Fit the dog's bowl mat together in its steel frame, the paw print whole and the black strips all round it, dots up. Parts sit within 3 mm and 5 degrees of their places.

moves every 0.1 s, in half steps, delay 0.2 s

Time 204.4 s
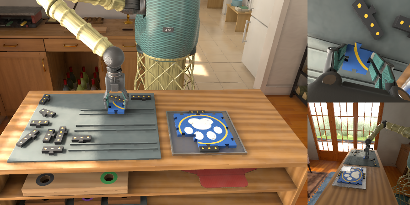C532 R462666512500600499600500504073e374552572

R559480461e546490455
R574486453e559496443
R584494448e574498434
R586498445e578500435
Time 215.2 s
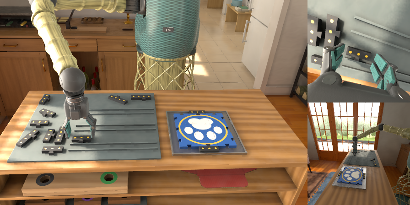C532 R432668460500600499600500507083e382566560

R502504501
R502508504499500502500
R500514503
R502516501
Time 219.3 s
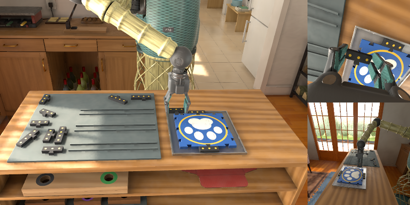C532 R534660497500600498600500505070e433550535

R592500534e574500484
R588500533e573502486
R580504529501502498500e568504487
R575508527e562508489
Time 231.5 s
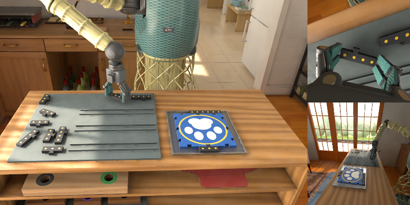C532 R460669535501600499585499447095e368548582

R523474483502494501500e520482483
R542484470500492500500e541484458
R562492455500490500500e559486437
R578498445500488500500e570488423
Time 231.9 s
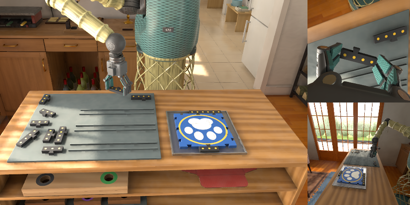C532 R464661532500600499586499450094e372544579

R587500438498488499500e581494420
R590500435498490499500e582498425
R590498435498490499500e584502429
R591500436498488499500e587506432
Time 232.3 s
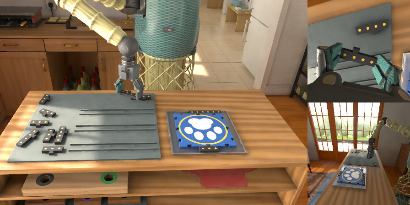C532 R481661520500600500590500457094e389542562

R593500434498488499500e582510438
R591500433498488499500e583512442
R590500435498488499500e581516448
R591498433497490500500e583516452
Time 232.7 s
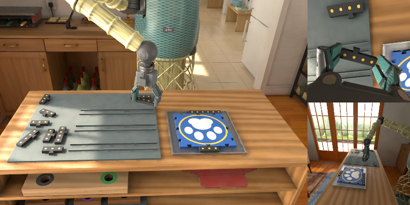C532 R501661506500600500594500465094e408544547

R590498435497490500500e586520455
R590498435498488499500e582522459
R590500435498488499500e585526462
R590500432498488499500e587526466
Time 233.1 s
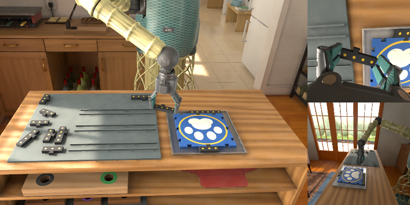C532 R521660492500600500596500473094e427549537

R590500432497488497500e587530469
R591500433497490497500e590532471
R590500435497490500500e594534475
R587500435497488500500e593536480
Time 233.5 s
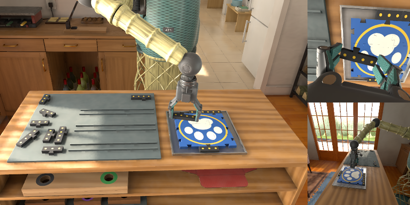C532 R541660477501600500598499482094e447555530

R584498438497488500500e592538484
R580500440497490500500e590538490
R574504444497490497500e589538491
R564510449498488499500e581538498
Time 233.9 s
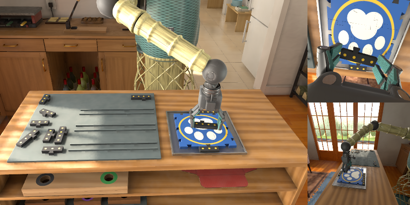C532 R561660464500600500600500491094e469564526

R555520457497488500500e574542500
R545528462497490500500e564546502
R536534470497490500500
R527532478497492500500
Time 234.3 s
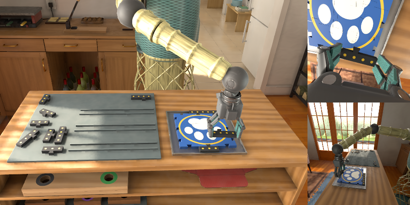C532 R574663454501600500600499499094e486574526

R516526485
R509518489497498500500
R502510494
R501504498
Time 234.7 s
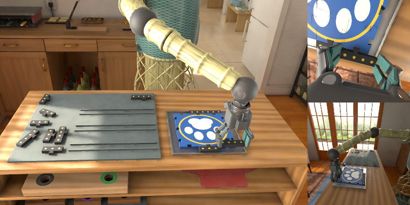C532 R580670449500600499600500504094e493580527

hold
R500500500
hold
hold
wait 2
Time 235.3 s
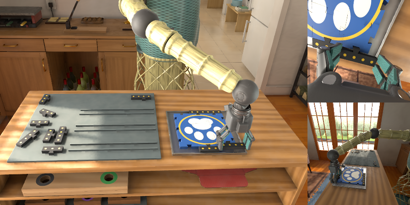C532 R580671449500600499600500504094e494581527

hold
R497498500499502502500
R496496499499504502500
R497498500
R499502502
R502506501
R502510501
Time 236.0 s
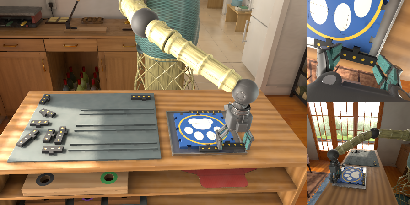C532 R580671449500600498600500503094e494580527

R502510501
R500506500
R500504500
R500506500
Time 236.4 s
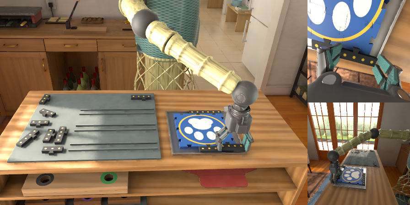C532 R580672449500600498600500503094e494581527

hold
R500506500
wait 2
R500502500
R500500500497500500513
R500498500
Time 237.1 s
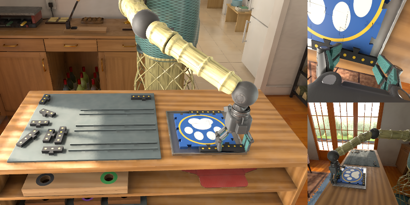C532 R580673449499600498600501503094e494581527

hold
hold
R500498500
R500484500
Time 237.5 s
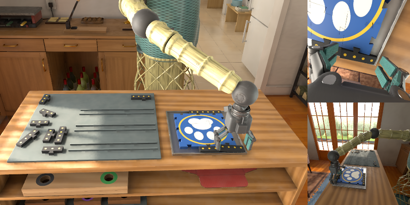C532 R580673449499600497600501503108e494580527

R499472502e488492498
R490474505501500498500e477492496
R482488506503498497500e473492495
R487494502e481494497
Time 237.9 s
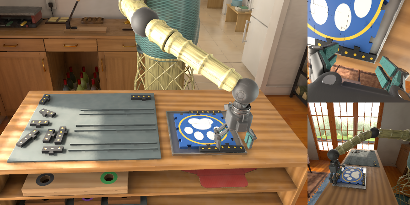C532 R580669449499600497600501503108e491579526

Re494496500
R502500501
R500500500500500500460
R500500500500500500460
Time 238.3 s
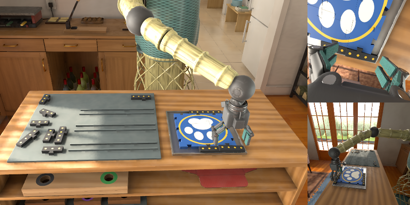C532 R577668450501600498600499504108e489577526

R500500500500500500460
hold
hold
R500500500500500500460
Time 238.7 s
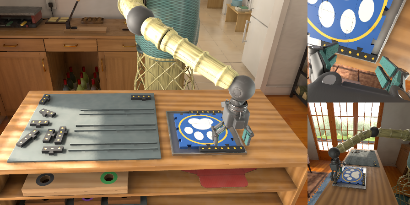C532 R577668450501600498600499504107e489578526

R500500500500500500460
R500498500500500500460
R500498500500500500462
hold
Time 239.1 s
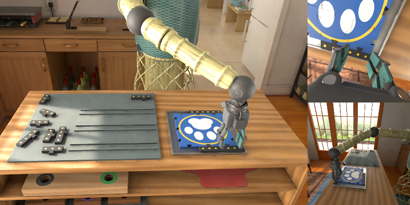C532 R577668450501600498600499504041e489578526

hold
hold
R499500502
R496504502
R493508502501500498500
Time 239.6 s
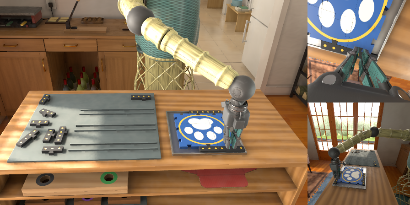C532 R577668450501600498600499504013e489578526

R495512503
R499514502
R500514500
R500514500
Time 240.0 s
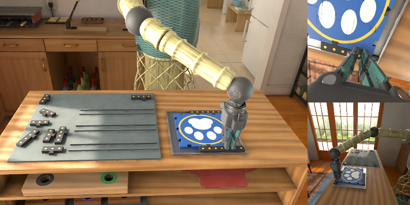C532 R576670450501600499600499504013e488579526

R500512500
R500510500
hold
hold
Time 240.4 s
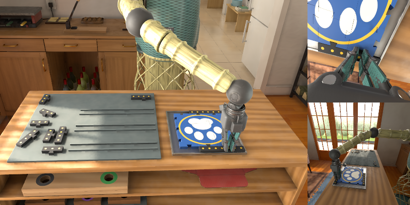C532 R576671450502600499600498504013e489580526

R500506500
R499498502499500502540
R500490500499500502540
R500480500500500500540
R497468500500502500540
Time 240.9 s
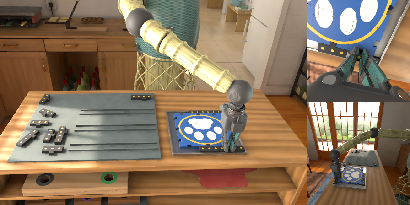C532 R576671450501600499600499504024e489579526

R490460502500504500527e482476500
R472462502500510500500e462474499
R451470503500518500500e446468499
R427478506500522500500e428462499
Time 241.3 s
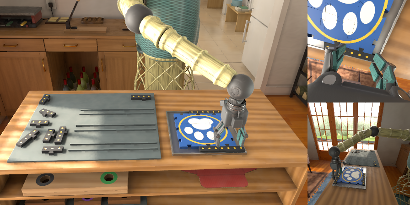C532 R575664450501600499600499501083e484574526

R407486508500524500500e411466500
R396494508500526500500e404472502
R393500509501526498500e405474506
R393500509503524500500e410476510
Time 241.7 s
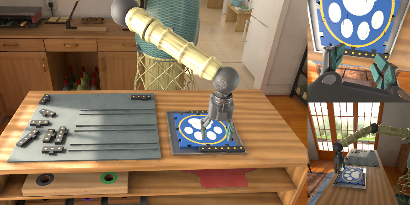C532 R557660451501600498599499484083e466566526

R392500510502524501500e410480513
R393500509502524501500e412484517
R390500509502526501500e414482521
R393500509502526501500e421482522
